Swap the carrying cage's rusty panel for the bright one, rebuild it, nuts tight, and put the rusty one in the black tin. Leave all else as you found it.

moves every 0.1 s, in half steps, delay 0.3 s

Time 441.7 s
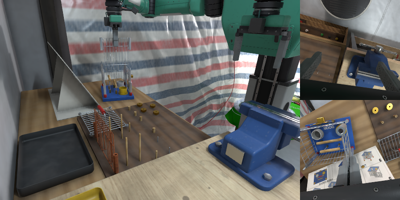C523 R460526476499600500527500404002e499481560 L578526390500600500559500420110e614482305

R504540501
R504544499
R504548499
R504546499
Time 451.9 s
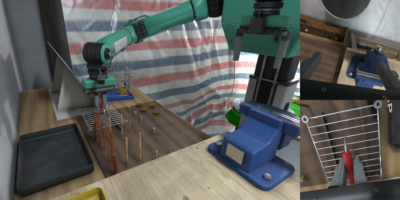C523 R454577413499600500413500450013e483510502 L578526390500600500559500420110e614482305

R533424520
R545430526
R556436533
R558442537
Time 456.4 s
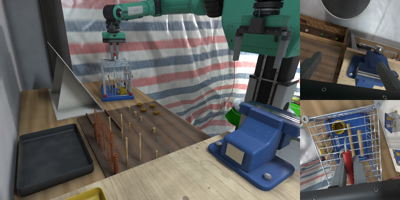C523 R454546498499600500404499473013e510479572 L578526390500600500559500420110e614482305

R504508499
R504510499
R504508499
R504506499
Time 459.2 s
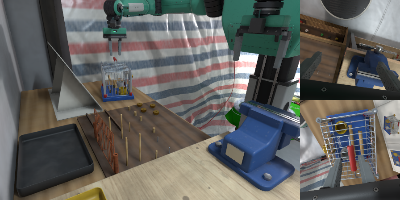C523 R456539496499600499405499470032e511478573 L578526390500600500559500420110e614482305

R565538424500492500500
R565540426500492500500
R565540426500492500500
R565540426500494500500
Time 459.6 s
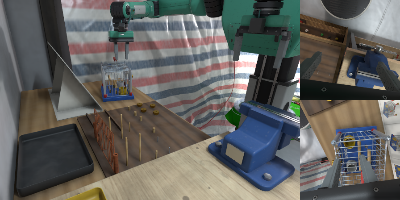C523 R467544483499600500407499464037e507482568 L578526390500600500559500420110e614482305

R565540424500494500500e462542439
R563540427500492500500e463538437
R565540424500492500500e465548432
R563540427500492500500
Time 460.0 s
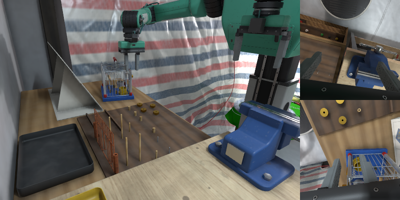C523 R480554466499600500409499459037e499490559 L578526390500600500559500420110e614482305

R563540427499492498500
R565540426499492498500
R562544429500492500500
R555546434500492500500
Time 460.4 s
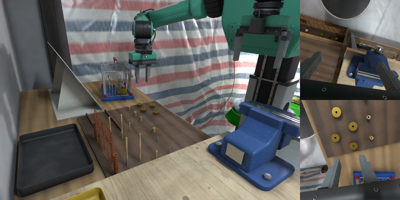C523 R494563450500600500411500454037e492500545 L578526390500600500559500420110e614482305

R539544454498494501500
R525538474498496501500
R512524492
hold
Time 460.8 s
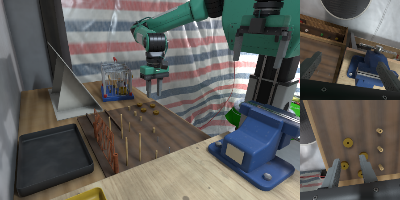C523 R506573434500600500414500448037e488513527 L578526390500600500559500420110e614482305

hold
hold
R502498499
hold
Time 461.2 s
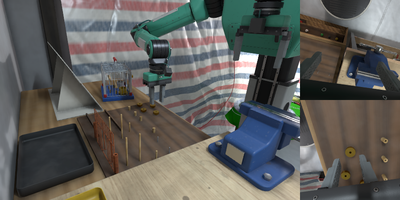C523 R508578433500600500415500447037e489516523 L578526390500600500559500420110e614482305

hold
hold
R500498500
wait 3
R503516501
R503532501
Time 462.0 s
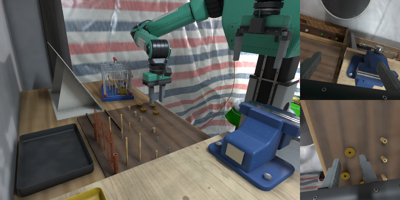C523 R507578432500600500415500447037e489516523 L578526390500600500559500420110e614482305

R503540501
R503540501
R503536501
R502530499501498502500
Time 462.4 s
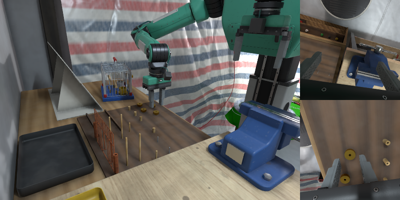C523 R507583432500600500415500447037e490518523 L578526390500600500559500420110e614482305

R502516499
R502504499500500500500
hold
R503498501
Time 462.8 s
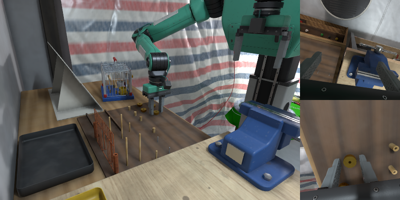C523 R508590432500600500415500447037e491521523 L578526390500600500559500420110e614482305

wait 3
R503498501
hold
hold
R503498501500500500480
hold
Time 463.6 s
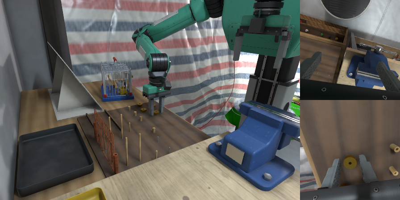C523 R508590433500600500415500447037e491521523 L578526390500600500559500420110e614482305

hold
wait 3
R499472504500490500490
R496444512500480500500
R488424527500470500500
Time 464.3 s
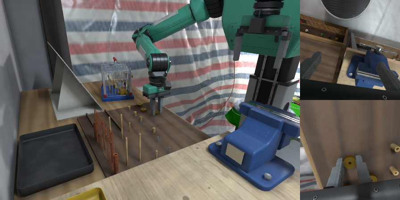C523 R508590433500600500415500447024e491521523 L578526390500600500559500420110e614482305

R481418547500464500500
R473422561500462500500
R468432571500460500500
R466442578502462499500
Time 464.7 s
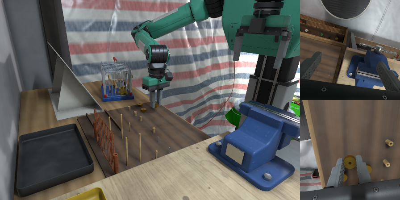C523 R506580436500600500423500436024e489515526 L578526390500600500559500420110e614482305

R463448581502464499500
R462454584500464500500
R461458588500466500500
R461462588500466500500
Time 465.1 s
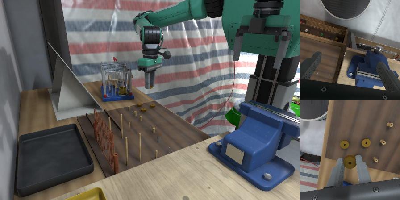C523 R499565451500600500445500416024e491502543 L578526390500600500559500420110e614482305

R460464586500468500500
R459464589501468502500
R458464587501466502500
R460464586502466499500
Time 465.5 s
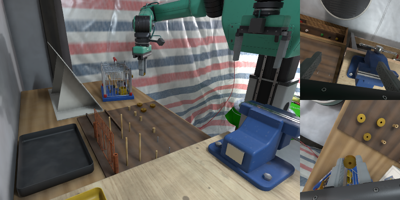C523 R490556470500600500470500405024e501488561 L578526390500600500559500420110e614482305

R459464589502466499500
R459466589501466502500
R459468589501464502500
R458472591500462500500e546476528
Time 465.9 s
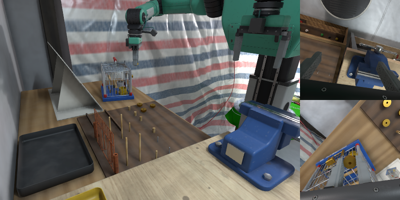C523 R481548489500600500494500400024e514477575 L578526390500600500559500420110e614482305

R459482589500460500500e540488524
R463498581501460502500e531488517
R470514566503462501500
R483526542503470501500
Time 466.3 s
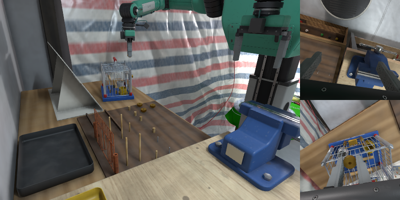C523 R471542509500600500521500402024e525469583 L578526390500600500559500420110e614482305

R494528519501480502500
R498518507500488500500
R503504501500496500500
hold
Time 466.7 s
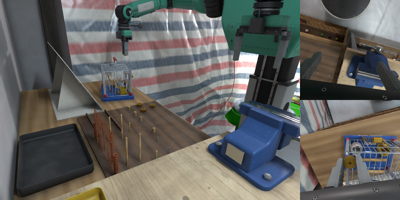C523 R464545523500600500547500412024e530467586 L578526390500600500559500420110e614482304

hold
hold
hold
hold
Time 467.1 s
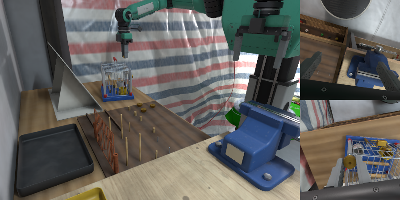C523 R464547524500600500552500414024e530467585 L578526390500600500559500420110e614482304

R503496497
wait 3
R502500499
R501504502
R501506502
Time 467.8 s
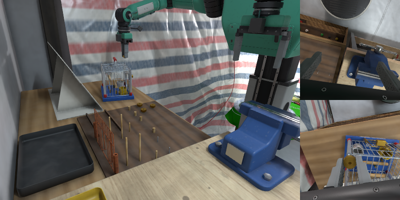C523 R464547524500600500552500414024e530467585 L578526390500600500559500420110e614482304

R502506499
R502506499
R503508501501500502500
R503508501
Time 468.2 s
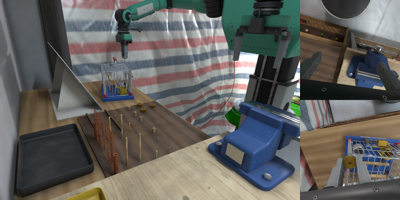C523 R464549524500600500551500414024e530467585 L578526390500600500559500420110e614482304

R502506499
R502506499
R504508499
R504508501
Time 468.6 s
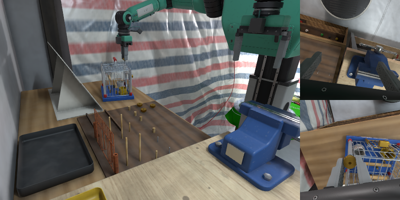C523 R463551525499600500551501414024e529467585 L578526390500600500559500420110e614482304

R503506501
R502504499
hold
hold
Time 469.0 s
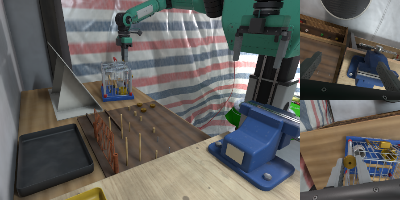C523 R463553525499600500552501414024e528467585 L578526390500600500559500420110e614482304

hold
R502502499500550500500
R502502499500598500500
R502502499500616500500
R504502499500620500500
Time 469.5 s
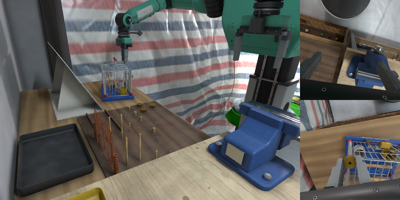C523 R463553525499600500552501414024e528467584 L578526390500600500559500420110e614482305

R504502499500618500500e498508501
R504502499500618500500
R504502499500620500500
R504502499500620500500
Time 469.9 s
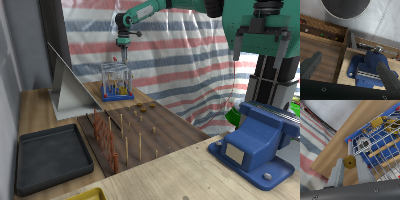C523 R463553525499600501474501403024e528467584 L578526390500600500559500420110e614482305

R502502499498620501500
R501502497499618503500
R501502497501618502500e495508498
R501502497500618500500
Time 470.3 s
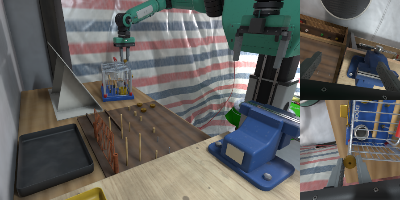C523 R463553525500600501408500460024e528467584 L578526390500600500559500420110e614482305

R501502497499620503500
R501502497499618503500
R501502497498618501500
R501502497500620500500e498508501
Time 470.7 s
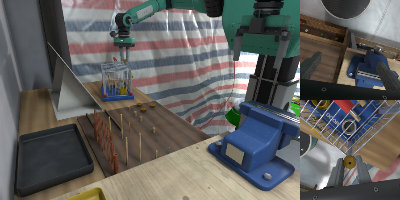C523 R464553525500600501411500546023e528468584 L578526390500600500559500420110e614482305

R502502499501618502500
R502502499499618503500
R502502499500618500500
R502502499500620500500
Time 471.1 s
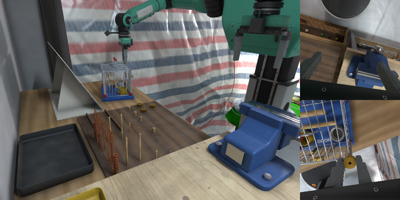C523 R464553525500600501480499598023e528468584 L578526390500600500559500420110e614482305

R502502499500618500500
R502502499501618502500e495508498
R502502499501618502500
R502502499498620501500
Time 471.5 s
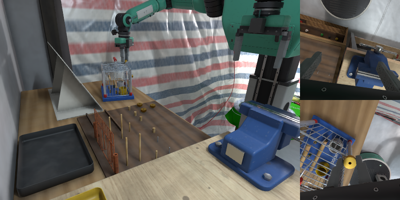C523 R464553525500600501563500577023e528467584 L578526390500600500559500420110e614482305

R502502499498618501500
R502500499499610503500
R502500499501570502500
R502500499500526500500
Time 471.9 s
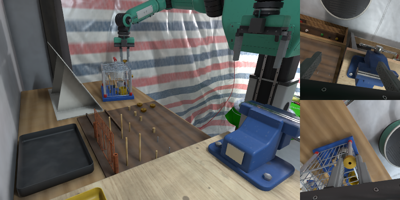C523 R464553524500600501600500500023e528468584 L578526390500600500559500420110e614482305

hold
hold
R502498499
hold
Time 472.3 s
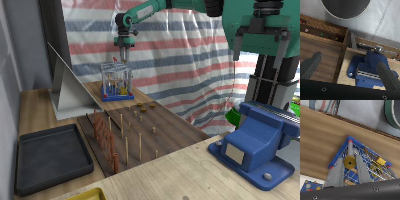C523 R463554524500600501586501449023e528467584 L578526390500600500559500420110e614482305

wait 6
R502500499500450500510
R502500499500400500509
R502500499500384500500
R504498501500382500500
R504498501500382500500
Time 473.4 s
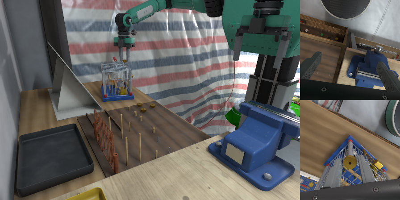C523 R463554524499600501596501473033e528467584 L578526390500600500559500420110e614482305

R504498501500380500500e497506499
R502498499500380500500
R502496499500382500500
R502498499500382500500
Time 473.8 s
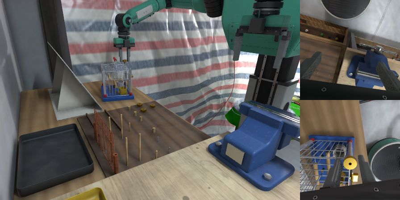C523 R463554525500600501581500558032e528466584 L578526390500600500559500420110e614482305

R504498501501382502500
R504496499501380502500e497506499
R502496499500382500500
R502498499500382500500
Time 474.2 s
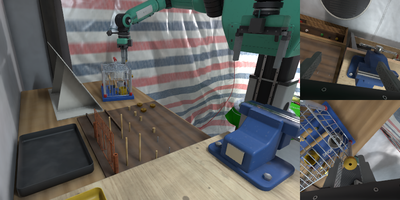C523 R463554524500600501506499600032e528467584 L578526390500600500559500420110e614482305

R503498501500382500500
R504498501500382500500
R504498499502380499500e495506498
R502496499500382500500
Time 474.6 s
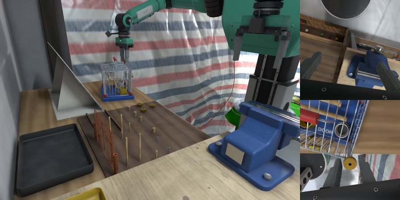C523 R463554524499600501426499567032e528467584 L578526390500600500559500420110e614482305

R502498499500382500500
R504498501500384500500
R504498499500382500500
R502496499500382500500e497506499
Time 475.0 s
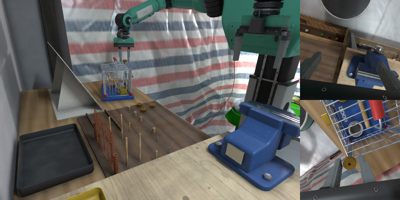C523 R463554525499600501401500483032e528467584 L578526390500600500559500420110e614482304

R502498499502382499500
R502498499502382499500
R503498501500384500500
R504498501500380500500
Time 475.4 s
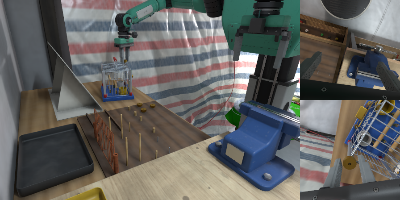C523 R463554524500600501452500412032e528466584 L578526390500600500559500420110e614482304

R504496501500388500500e497506499
R502496499500430500500
R502498499500476500500
hold
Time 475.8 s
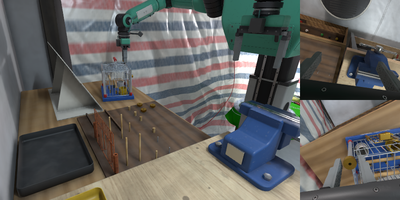C523 R464554525500600501537501407032e528466584 L578526390500600500559500420110e614482305

hold
R502496499501550502483
R502498499501600502500
R504498499500616500500
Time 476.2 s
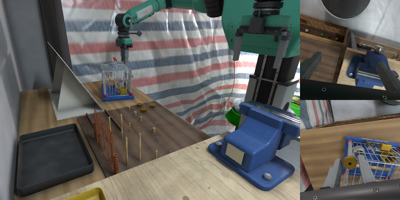C523 R463554525500600501556501417032e528467584 L578526390500600500559500420110e614482305

R504498499500618500500
R504498499498618501500e497508499
R504498499498618501500
R504498499499618503500
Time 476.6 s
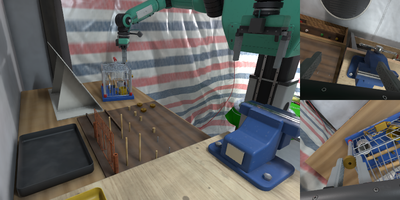C523 R463554525500600501488501401024e527466584 L578526390500600500559500420110e614482305

R504498499499618503500
R503498497498618501500
R503498497498620501500
R503498497499618503500e497508499
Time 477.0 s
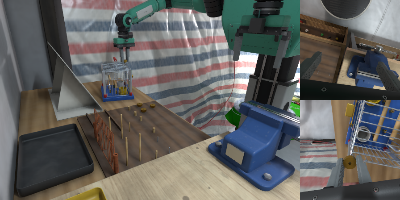C523 R463554525499600501415500447024e528467584 L578526390500600500559500420110e614482304

R501498497499618503500
R501498497499618503500
R501498497499620503500
R501498497501620502500
